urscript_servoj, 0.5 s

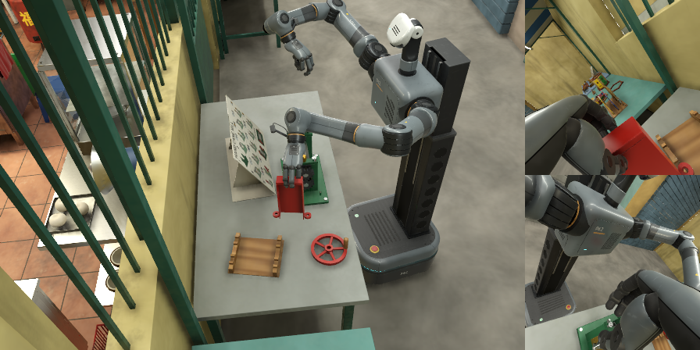R joints 105 96 -89 100 -31 99 92, 397 -235 415, 0 -1 -100, -49 87 0, 31, tips 16 23 123, 26 70 125, 6 70 125, -13 40 67. L joints 106 66 -98 108 68 -106 124, 618 271 326, 10 22 -97, -38 -89 -24, 31, tips 17 -22 123, 26 -69 124, 6 -69 124, -13 -42 57. Torso joints 642. Base. Camera 894 1344 1547, -11 -68 -73, -96 26 -9
servoj([1.8324, 1.6801, -1.5528, 1.7424, -0.5424, 1.7352, 1.5971]) # right
rq_move(174) # right
set_thumb([0.016, 0.023, 0.123]) # right
set_index([0.026, 0.070, 0.125]) # right
set_middle([0.006, 0.070, 0.125]) # right
set_ring([-0.013, 0.040, 0.067]) # right
servoj([1.8478, 1.1597, -1.7119, 1.8884, 1.1858, -1.8421, 2.1595]) # left
rq_move(174) # left
set_thumb([0.017, -0.022, 0.123]) # left
set_index([0.026, -0.069, 0.124]) # left
set_middle([0.006, -0.069, 0.124]) # left
set_ring([-0.013, -0.042, 0.057]) # left
set_torso([0.642])
set_base([0.000, 0.000, 0.0000])

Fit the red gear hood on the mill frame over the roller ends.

servoj([1.8333, 1.6792, -1.5511, 1.7447, -0.5421, 1.7340, 1.6007]) # right
rq_move(173) # right
set_index([0.025, 0.071, 0.125]) # right
set_middle([0.006, 0.071, 0.125]) # right
set_ring([-0.013, 0.040, 0.066]) # right
servoj([1.8480, 1.1685, -1.7106, 1.8969, 1.1844, -1.8421, 2.1590]) # left
rq_move(213) # left
set_thumb([0.021, -0.054, 0.112]) # left
set_index([0.025, -0.052, 0.119]) # left
set_middle([0.006, -0.054, 0.118]) # left
set_ring([-0.013, -0.041, 0.058]) # left
set_base([0.000, 0.000, 0.2717])
